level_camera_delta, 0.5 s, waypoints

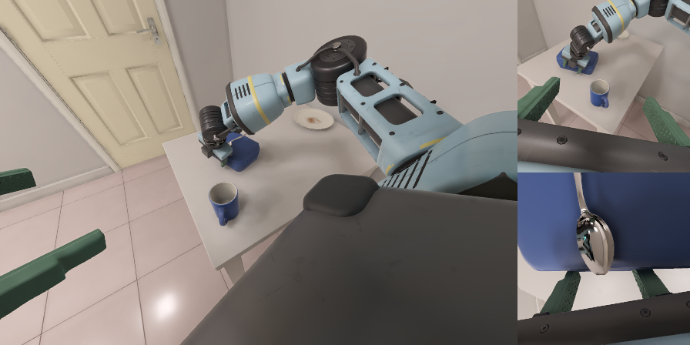R -160 439 481, -19 91 37, 73 39 -56, 65. L -196 141 81, 42 42 81, 86 12 -50, 110. Camera 479, 0 74 68, 100 0 0

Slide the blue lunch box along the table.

R494500462500496500497 L500500500
